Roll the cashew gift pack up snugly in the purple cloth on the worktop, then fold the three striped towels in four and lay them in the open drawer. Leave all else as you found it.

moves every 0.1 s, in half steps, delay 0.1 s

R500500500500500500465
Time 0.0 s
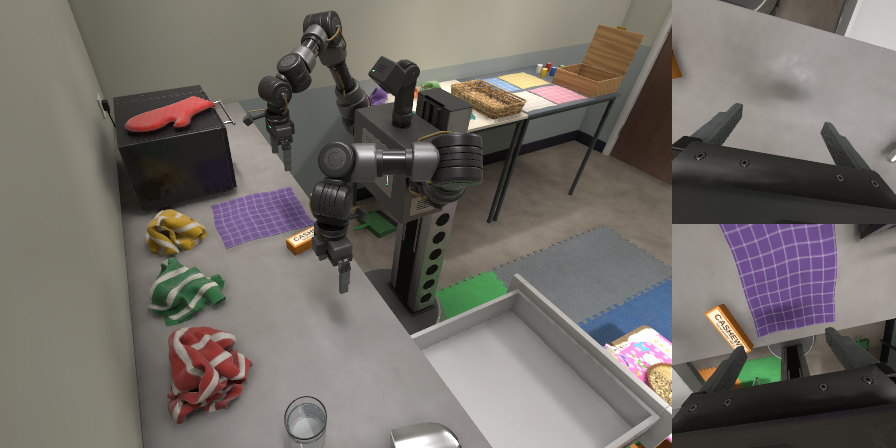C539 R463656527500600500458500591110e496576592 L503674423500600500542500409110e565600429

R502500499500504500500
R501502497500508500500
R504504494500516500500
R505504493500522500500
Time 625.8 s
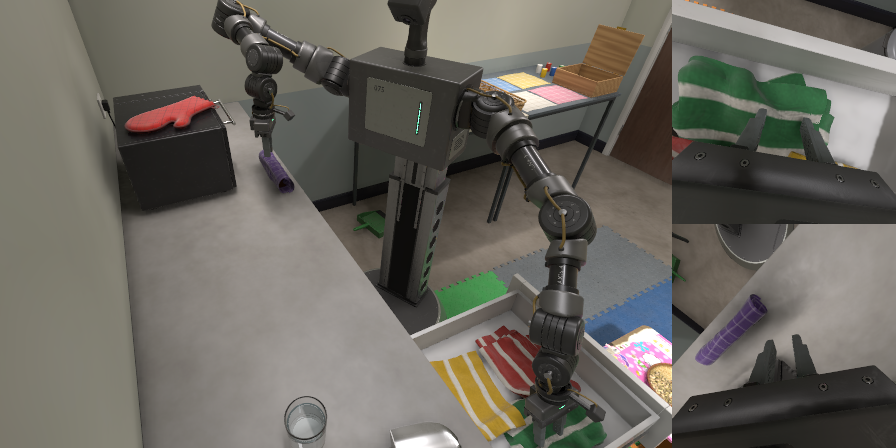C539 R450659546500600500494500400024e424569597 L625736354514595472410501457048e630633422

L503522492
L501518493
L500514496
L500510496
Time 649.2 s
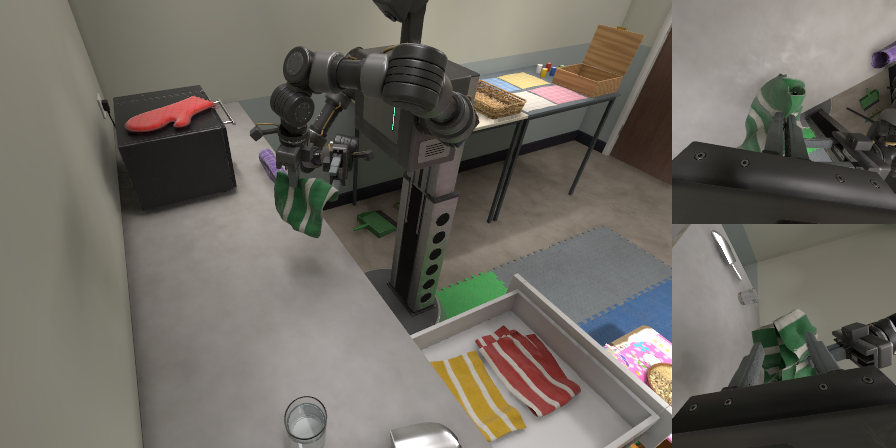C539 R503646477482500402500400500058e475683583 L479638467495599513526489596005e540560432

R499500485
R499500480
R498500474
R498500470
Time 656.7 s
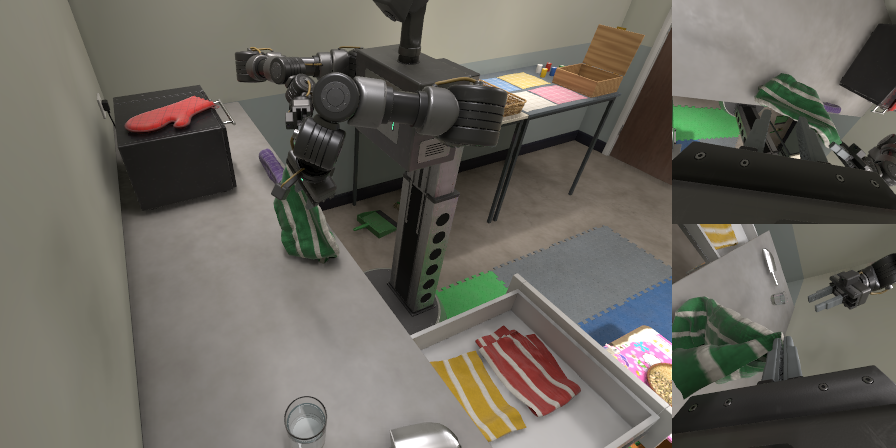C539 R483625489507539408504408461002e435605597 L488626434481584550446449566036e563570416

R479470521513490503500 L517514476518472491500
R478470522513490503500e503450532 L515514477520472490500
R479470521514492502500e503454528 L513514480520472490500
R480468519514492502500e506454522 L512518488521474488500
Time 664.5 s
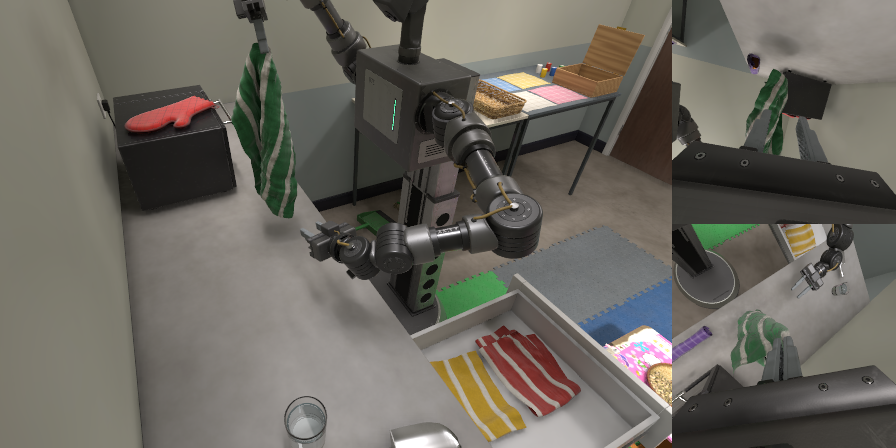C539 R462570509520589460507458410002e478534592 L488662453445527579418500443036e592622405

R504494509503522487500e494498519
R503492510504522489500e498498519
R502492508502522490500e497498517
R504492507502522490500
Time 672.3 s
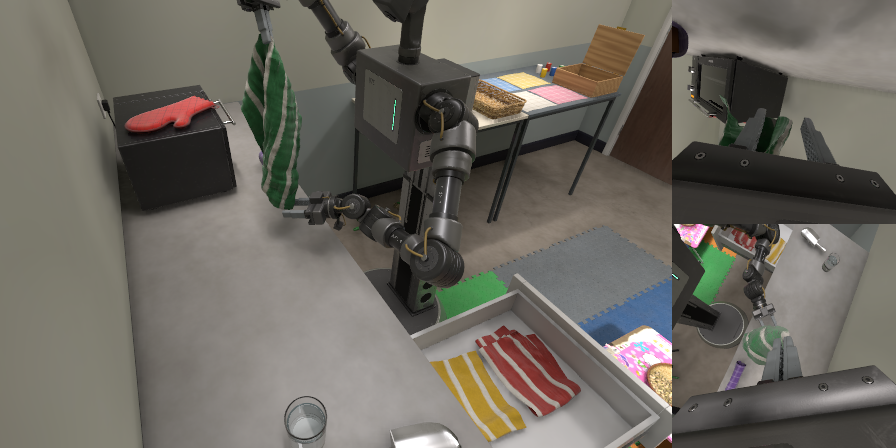C539 R464566513521587455454468417002e476534600 L468679498406521526474500404050e565665423

hold
L500500500500500500492
hold
L500500500500500500492
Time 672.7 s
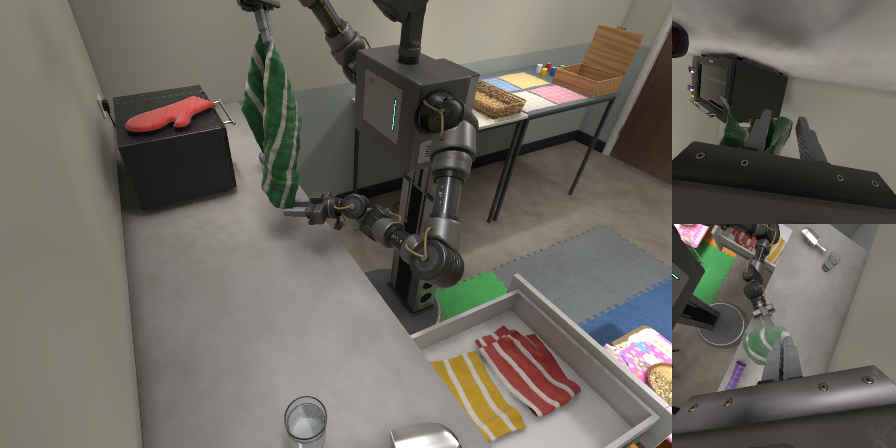C539 R464566513521587455454468417002e476534600 L468679498406521526474500404034e565665423

hold
L500498500500500500492
hold
L500500500500500500492
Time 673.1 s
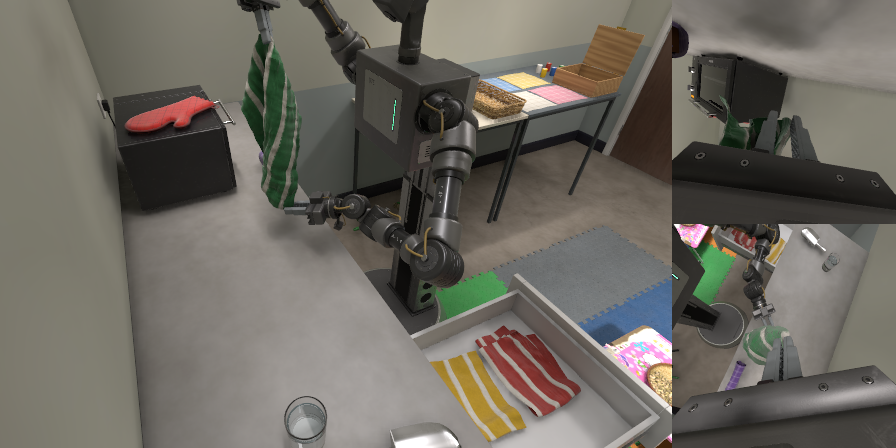C539 R464566513521587455454468417002e476534600 L468679498406521526474500404018e565665423

hold
L500500500500500500496
hold
L500498500500500500497
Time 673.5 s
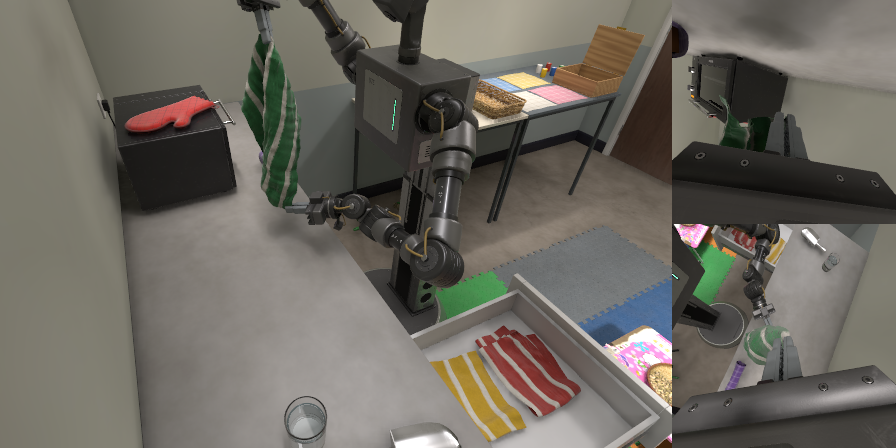C539 R464566513521587455454468417002e476534600 L468679498406521526474500404003e565665423

hold
hold
hold
hold
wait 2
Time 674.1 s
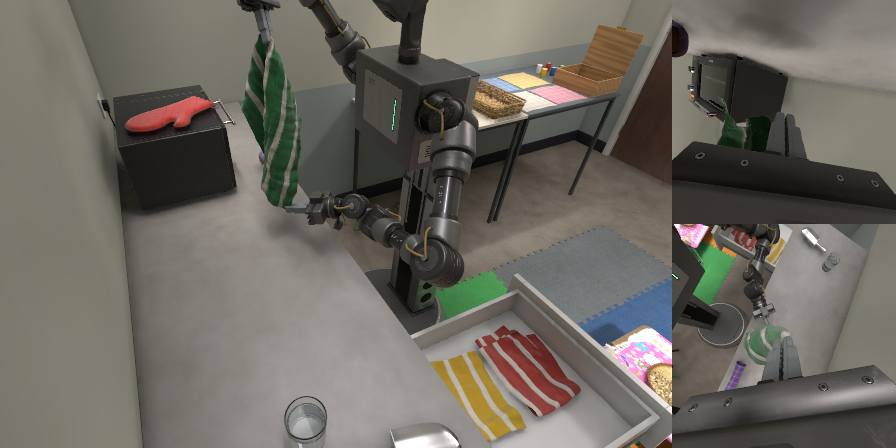C539 R464566513521587455454468417002e476534600 L468679498406521526474501404002e565665423

hold
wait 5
R500502504 L502494495498502501500
R499506507501498502500 L504486489497508499500e498458474
R496510511 L506474481498512496500
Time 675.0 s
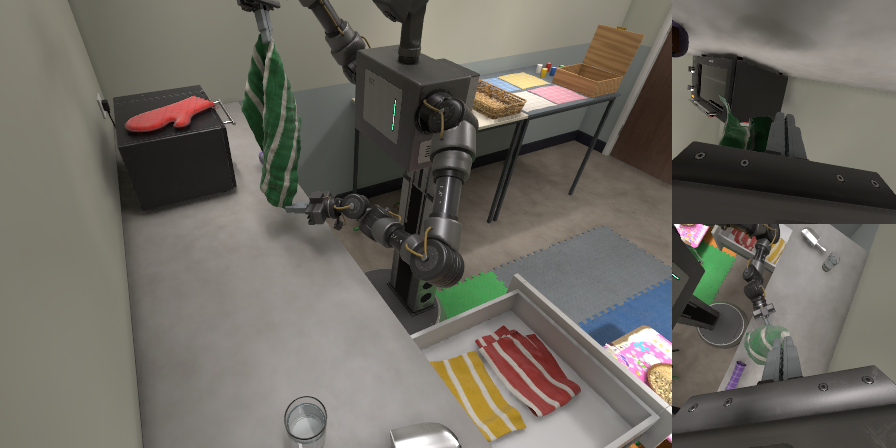C539 R464566514521587455454468417002e475534600 L468679497406521526473500404002e565665422

R494514514499498503500 L507468474497516495500
R494518519499496503500 L508458467497522495500
R492518524501496502500 L511452463496528493500
R493520526501496502500 L514446460496528491500
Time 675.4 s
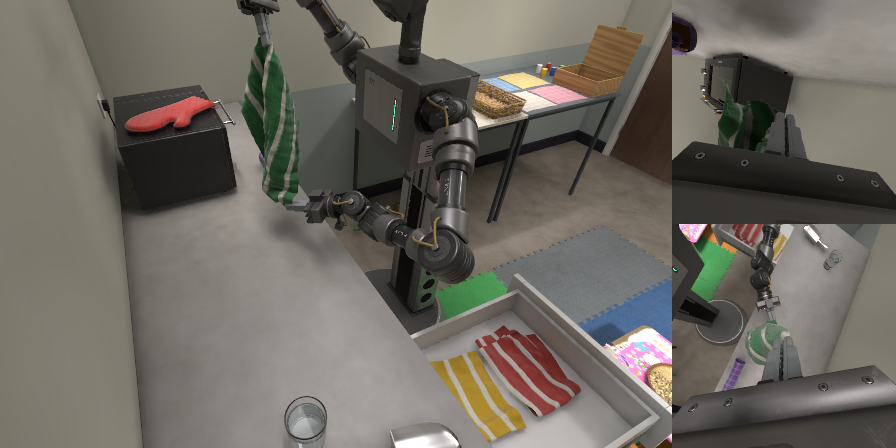C539 R464568516521587455455467417002e472536604 L469674494409523534465499406002e567649414

R492522524502496504500 L515446457496528491500
R494522523502496504500 L514446455496528491500
R492522524502496504500 L512446456496530491500
R494522523501496502500 L514444460496528491500
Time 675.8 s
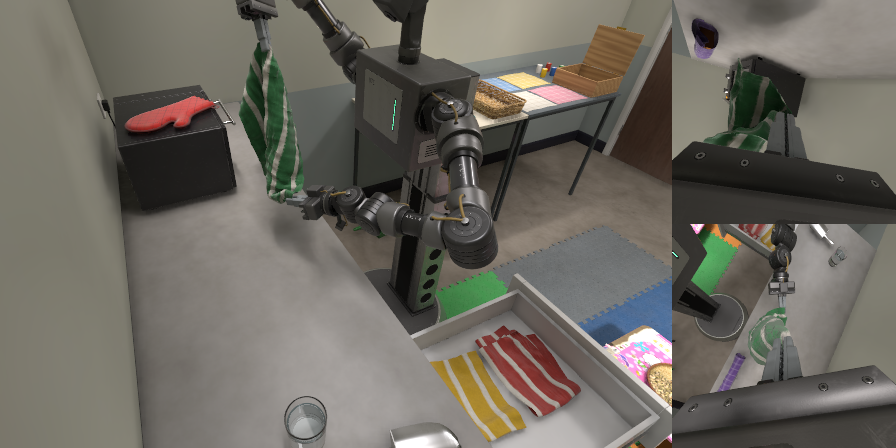C539 R462573521520588457459467415002e469537609 L472662484419529551446499416002e574629406

R494524523501496502500 L513442463494526492500
R495526521 L510438471492522493500
R495528518498498501500 L508436476491520491500e500446496
R496528515 L508434480488518490500e495444498
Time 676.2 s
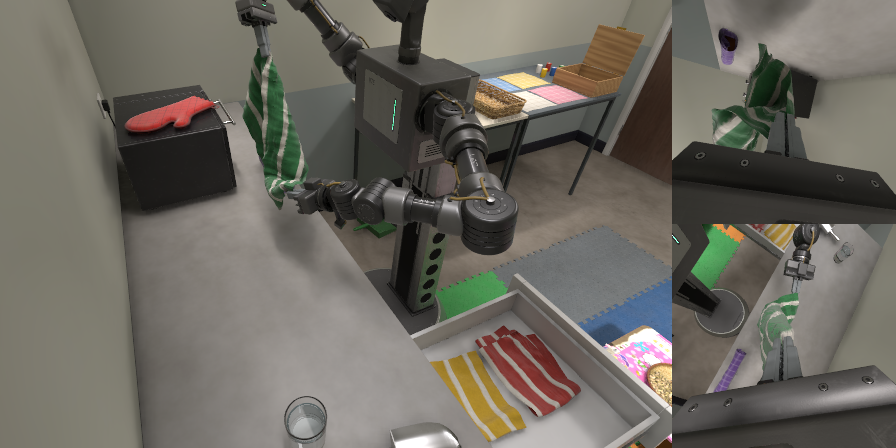C539 R461578525520588457462467414002e465540614 L475650477431536563432499426002e579618405

R496530515497500499500 L507432483487516491500e490446503
R496530515 L506432486487514491500
R498532514497500499500 L508430485487514491500
R497530513 L508430485486514489500
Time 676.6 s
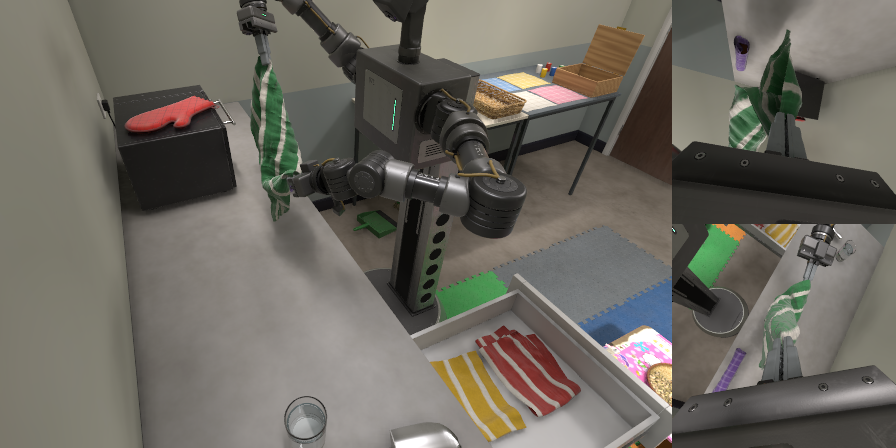C539 R460584528520588456462466414002e460545619 L476637473441545567425498434002e578607405

R497530513496500497500 L507430483486514489500
R497530513 L507432483487514491500
R498532514 L507432483487514491500
R498532514499500498500 L508430485487514491500
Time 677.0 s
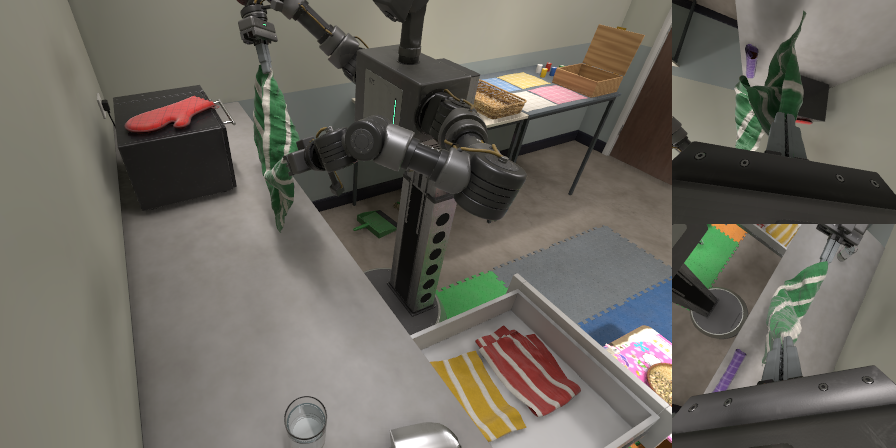C539 R459590531521586454461464415002e455550623 L478623469451555567419498442002e574597406

R498530514497500499500 L507428483486514489500e471430519
R498530514497500499500 L507430483486514489500e469426524
R497530513497500499500 L506434486486514489500e469426528
R499528512 L507440488488512490500
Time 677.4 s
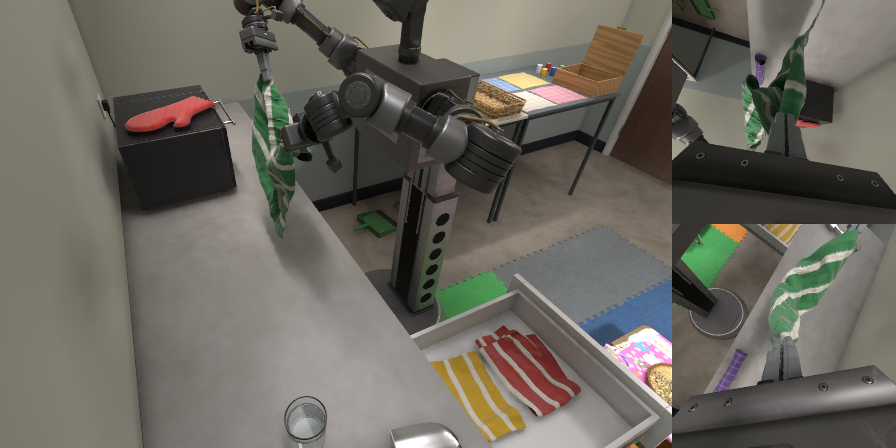C539 R459596533522586453461464415002e452555628 L479609466461564566413498450002e568585409

R498522510497500499500 L505450488490510494500
R499516507 L505462488493508495500
R500512504 L505472491494506496500
L503484496
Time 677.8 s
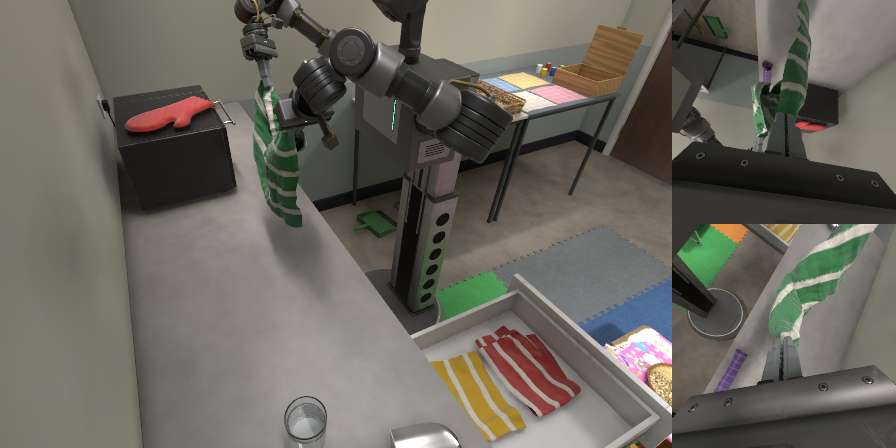C539 R458601535522585452461463416002e450559631 L481599463469571564410500457002e564573415

R500502500
hold
hold
hold
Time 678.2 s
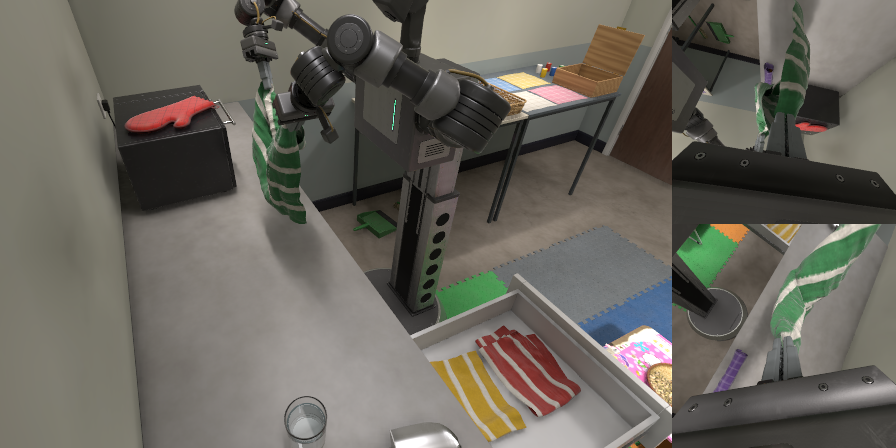C539 R458602535522585452461463416002e449560631 L481597463470572563409500458002e563570416

L500500500
hold
hold
hold
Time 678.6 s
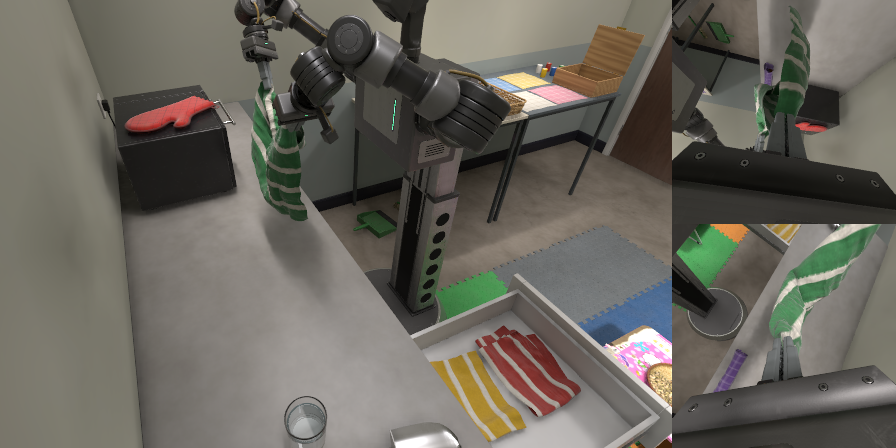C539 R458602535522585452461463416002e449560631 L481597463470572563409500458002e563571416

hold
hold
hold
hold
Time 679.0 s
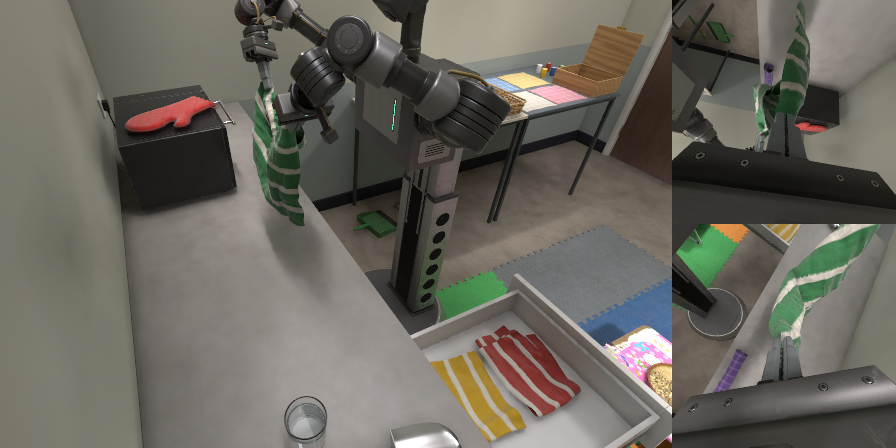C539 R458602535522585452461463416002e449560631 L481597463470572563409500458002e563571416

hold
hold
hold
hold
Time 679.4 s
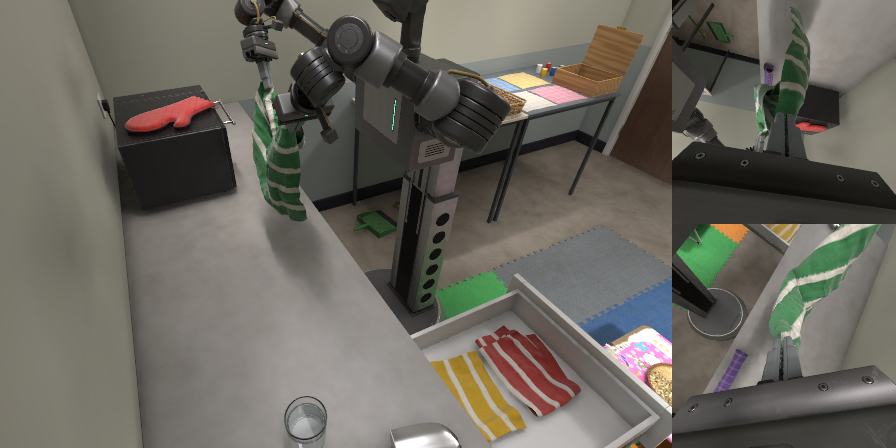C539 R458602535522585452461463416002e449560631 L481597463470572563409500458002e563571416

hold
hold
hold
hold
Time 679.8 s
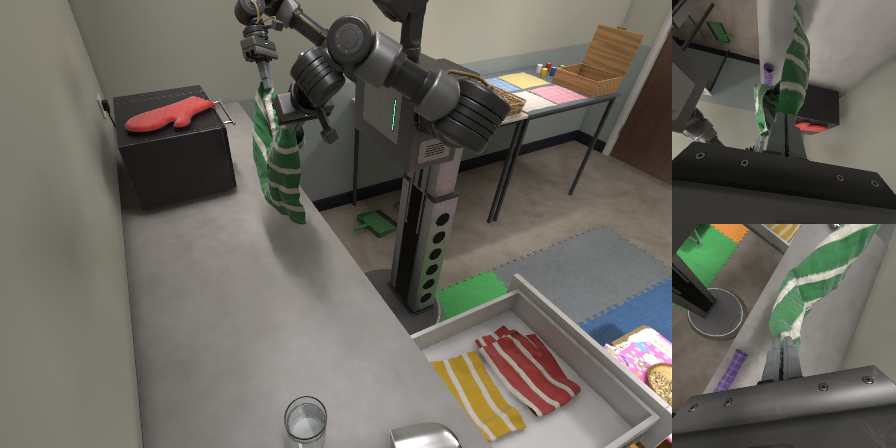C539 R458602535522585452461463416002e449560631 L481597463470572563409500458002e563571416

hold
R501500502500500500540
R501500502500500500540
R500500500500500500540
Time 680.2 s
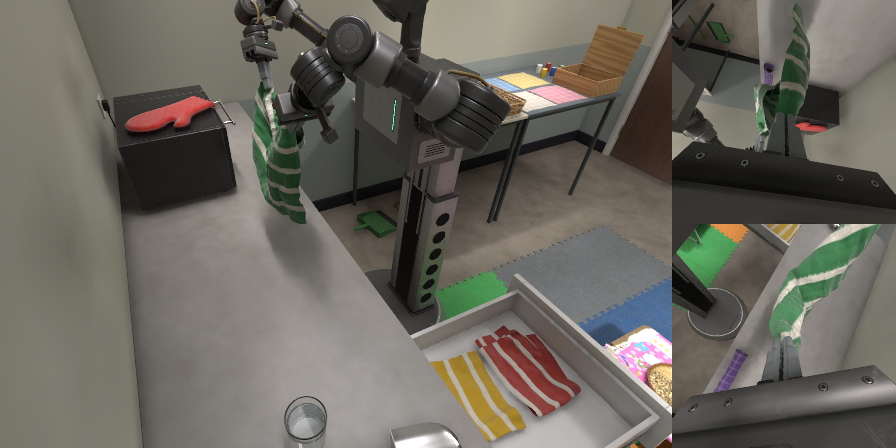C539 R458602535522585452461463416002e449560631 L481597463470572563409500458002e563571416

R500498500500500500540
hold
hold
hold
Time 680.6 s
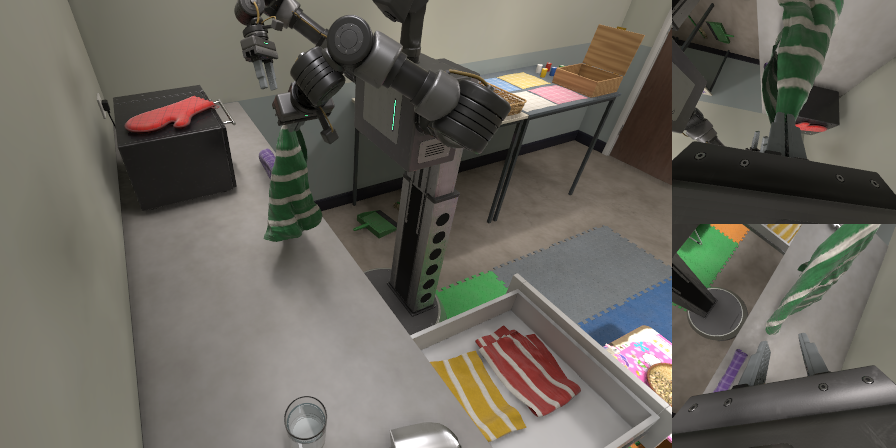C539 R458602535522585452461463416045e449560631 L481597463470572563409500458002e563571416

hold
hold
hold
R501500502 L500498500
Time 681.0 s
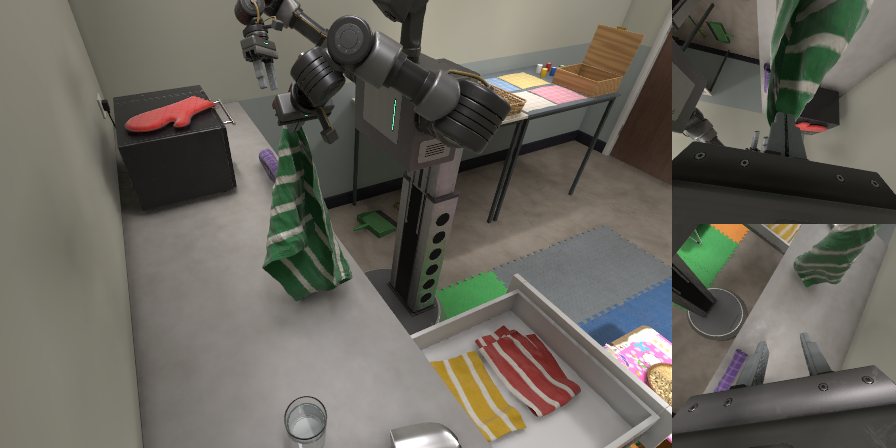C539 R458602535522585452461463416045e449560631 L481597463470572563409500458002e563571416

R499496507 L499492503
R497492513 L500486504499500498500
R496488520e507492519 L499480507496500497500
R496490524498502496500e508496525 L497476508496498496500
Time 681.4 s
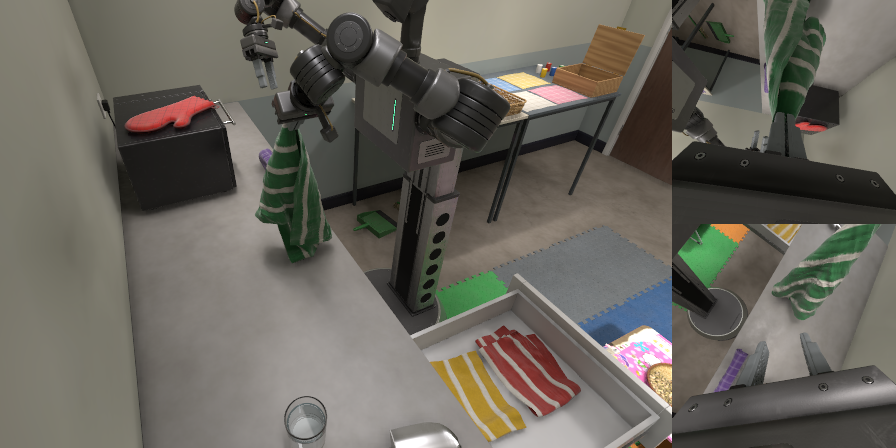C539 R458601536522585452461463416045e450559632 L481596463471572563409500458002e562570417

R496494529497506495500e503508532 L495472512495496494500e494460523
R497502530497510490500e496522538 L493470512496494493500e494454529
R495512531496514487500 L490466516496492491500e490450534
R495520531494516483500 L490464516496488488500e487450537
